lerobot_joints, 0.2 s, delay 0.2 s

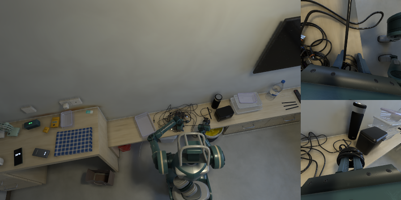R joints 0 17 -22 126 -40 -82 29, 462 -277 120, 76 -50 -40, -36 -85 38, 14. L joints 55 12 -68 81 68 -82 -48, 452 -44 28, -9 -33 -94, -96 29 -1, 36. Torso joints 81. Base. Camera -318 226 1998, 51 2 -86, -8 -99 -7
{"right_j1.pos": -0.2, "right_j2.pos": 16.7, "right_j3.pos": -22.3, "right_j4.pos": 126.3, "right_j5.pos": -39.6, "right_j6.pos": -81.5, "right_j7.pos": 28.8, "right_grip.pos": 13, "left_j1.pos": 54.5, "left_j2.pos": 12.0, "left_j3.pos": -67.6, "left_j4.pos": 80.5, "left_j5.pos": 67.8, "left_j6.pos": -81.7, "left_j7.pos": -47.9, "left_grip.pos": 33, "t1.pos": 81.1, "forward.pos": 0.0, "left.pos": 0.0, "turn_left.pos": 0.0}

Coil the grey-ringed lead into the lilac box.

{"right_j1.pos": -0.3, "right_j2.pos": 16.6, "right_j3.pos": -22.6, "right_j4.pos": 126.2, "right_j5.pos": -40.3, "right_j6.pos": -81.1, "right_j7.pos": 28.8, "right_grip.pos": 0, "left_j1.pos": 54.4, "left_j2.pos": 12.1, "left_j3.pos": -67.5, "left_j4.pos": 80.7, "left_j5.pos": 67.7, "left_j6.pos": -81.8, "left_j7.pos": -48.0, "left_grip.pos": 33, "t1.pos": 81.2, "forward.pos": -0.1, "left.pos": 0.2, "turn_left.pos": 0.0}
